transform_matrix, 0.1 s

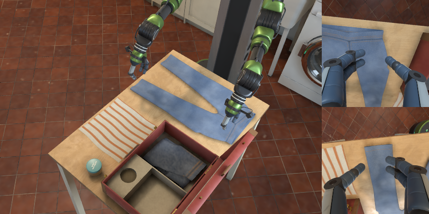R 745 -133 110, 0 0 -100, -100 7 0, 42, tips 0 -30 145, 12 29 147, -12 29 147. L 736 362 109, 0 0 -100, 100 -7 0, 42, tips 0 30 145, 12 -29 146, -12 -29 146. Base. Camera 1653 581 1323, -52 -33 -79, -58 81 5
right matrix: -0.066 -0.998 0.002 0.745 -0.998 0.066 -0.003 -0.133 0.003 -0.003 -1.000 0.110; gripper: 0.042; thumb: 0.000 -0.030 0.145; index: 0.012 0.029 0.147; middle: -0.012 0.029 0.147
left matrix: 0.066 0.998 0.001 0.736 0.998 -0.066 -0.003 0.362 -0.003 0.002 -1.000 0.109; gripper: 0.042; thumb: 0.000 0.030 0.145; index: 0.012 -0.029 0.146; middle: -0.012 -0.029 0.146
base: 0.000 0.000 0.000

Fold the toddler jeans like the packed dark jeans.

right matrix: -0.066 -0.998 0.004 0.745 -0.998 0.066 -0.003 -0.134 0.003 -0.004 -1.000 0.082; gripper: 0.043; thumb: 0.000 -0.031 0.145
left matrix: 0.066 0.998 0.001 0.737 0.998 -0.066 -0.003 0.362 -0.003 0.001 -1.000 0.081; thumb: 0.000 0.029 0.145
